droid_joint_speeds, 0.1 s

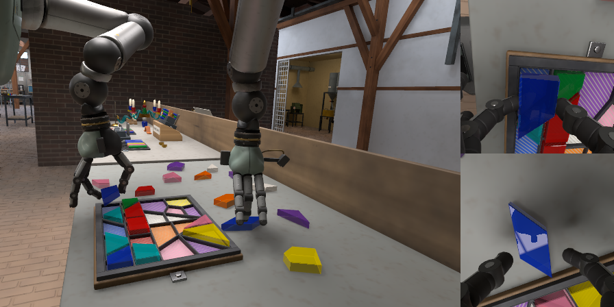R joints 100 10 -129 88 -55 11 -76, 536 -81 48, -2 -4 -100, -44 -90 4, 52, tips 0 -35 145, 23 102 129, 0 35 147, -23 102 129. L joints 91 21 -121 143 -73 -32 23, 286 118 65, 15 -3 -99, 98 -11 15, 33, tips 0 26 145, 23 -79 145, 0 -24 146, -23 -78 145. Torso joints 846. Base. Camera 155 -595 298, 54 82 -19, 84 -54 5

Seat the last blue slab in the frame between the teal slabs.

[0.00, -0.01, -0.01, -0.05, 0.01, 0.03, -0.03, 0.58, 0.000, 0.000, 0.000, 0.000, 0.000, 0.000, 0.000, 0.000, 0.000, 0.000, 0.000, 0.000, 0.04, 0.07, 0.07, 0.01, 0.05, 0.13, -0.15, 0.85, 0.000, 0.000, 0.000, 0.000, 0.000, 0.000, 0.000, 0.000, 0.000, 0.000, 0.000, 0.000, -0.013, 0.000, 0.000, 0.00]
